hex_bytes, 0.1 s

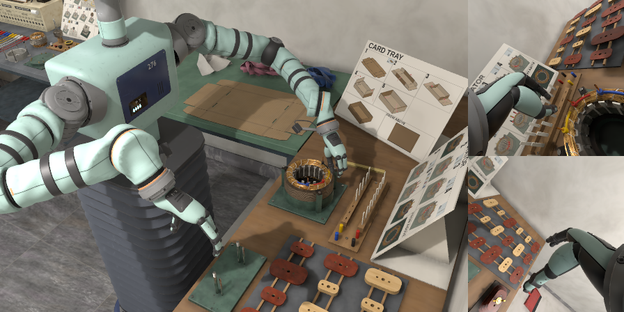R -113 600 541, 0 100 0, 85 0 -52, 81, tips 13 -10 103, 18 89 104, 3 90 105. L 234 832 975, 4 99 -11, -45 12 89, 7, tips 13 -26 104, 13 -54 105, 6 -37 62. Base. Camera 1765, -4 61 79, 100 7 0

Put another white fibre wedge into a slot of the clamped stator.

80080080080080080000080080080080080080080080080077278D86F7E37F16A3EA5800800800800800800800800800800800800
